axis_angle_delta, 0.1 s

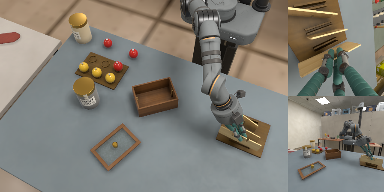R 617 288 92, 4 54 -84, -44 76 47, 8. Base. Camera 1154 185 1142, -44 -27 -86, -45 89 -5

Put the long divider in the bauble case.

position: -0.2 -2.6 1.3; rotation: 0.02 0.02 -1.00 8.1; gripper: 0.0
base: 0.0 0.0 0.0
